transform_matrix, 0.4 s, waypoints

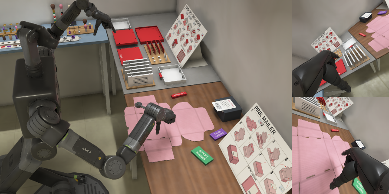R 559 -77 908, 6 5 -100, 74 67 8, 72, tips 15 -12 123, 16 105 124, 6 44 74, -10 40 66, -21 39 60. L 363 508 1137, 0 0 -100, -100 0 0, 72, tips 15 12 123, 16 -105 124, 6 -44 74, -10 -40 66, -21 -39 60. Base. Camera 180 -1197 2088, 19 74 -65, 97 -24 1
right matrix: -0.668 0.742 0.058 0.559 0.744 0.666 0.051 -0.077 -0.001 0.077 -0.997 0.908; gripper: 0.072; thumb: 0.015 -0.012 0.123; index: 0.016 0.105 0.124; middle: 0.006 0.044 0.074; ring: -0.010 0.040 0.066; little: -0.021 0.039 0.060
left matrix: -0.001 -1.000 0.001 0.363 -1.000 0.001 0.000 0.508 0.000 -0.001 -1.000 1.137; gripper: 0.072; thumb: 0.015 0.012 0.123; index: 0.016 -0.105 0.124; middle: 0.006 -0.044 0.074; ring: -0.010 -0.040 0.066; little: -0.021 -0.039 0.060
base: 0.000 0.000 0.000

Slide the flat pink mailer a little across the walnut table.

right matrix: -0.668 0.742 0.058 0.558 0.744 0.666 0.051 -0.076 0.000 0.078 -0.997 0.850; index: 0.016 0.106 0.124
left matrix: -0.195 -0.981 0.010 0.385 -0.981 0.195 -0.011 0.453 0.009 -0.012 -1.000 1.100; index: 0.016 -0.106 0.124
